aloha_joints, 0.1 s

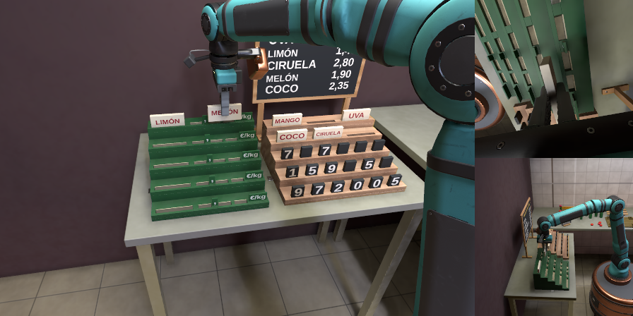R joints -45 11 91 -1 78 110, 561 499 162, 1 -1 -100, 91 42 0, 10. Camera -169 280 526, 80 20 -57, 25 -97 2
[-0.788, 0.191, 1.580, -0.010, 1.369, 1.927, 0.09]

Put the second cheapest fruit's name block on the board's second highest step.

[-0.876, 0.220, 1.560, -0.003, 1.358, 2.013, 0.00]
